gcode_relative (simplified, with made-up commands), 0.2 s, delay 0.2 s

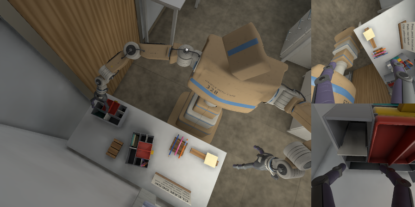R 461 -674 116, 61 3 -79, -5 100 0, 79, tips 0 -49 146, 0 46 147. L 370 211 384, -9 -27 -96, 90 -43 3, 126, tips 0 75 146, 0 -74 147. Base. Camera 592 -175 1316, -27 -14 -95, -45 89 0

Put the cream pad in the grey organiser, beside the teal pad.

T1 G91 G1 X-3.8 Y0.1 Z19.6 A0.0 B0.0 C0.0 S79.3
T2 G91 G1 X-0.3 Y0.1 Z0.1
